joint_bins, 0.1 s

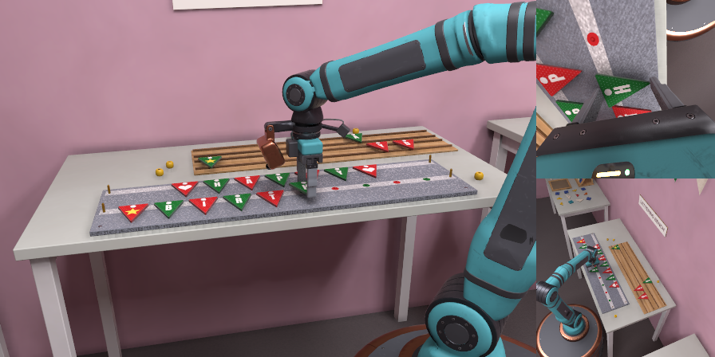R joints -31 -18 128 0 69 -46, 399 200 44, 0 0 -100, -98 22 0, 82. Camera -554 694 499, 86 -36 -38, -39 -92 -3

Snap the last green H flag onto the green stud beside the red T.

128 129 129 128 126 128 167
